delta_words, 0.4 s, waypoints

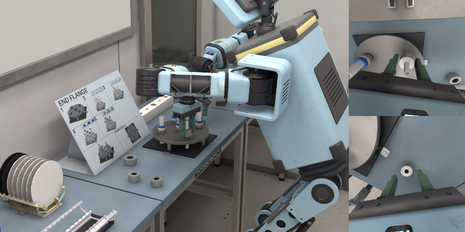R 113 845 2154, 0 100 -1, -41 1 91, 53. L 45 826 1893, 0 100 0, -67 0 -74, 43. Base. Camera 908, 0 37 93, 100 1 0

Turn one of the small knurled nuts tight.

R right 0 L right 0 ccw 50 B500500500
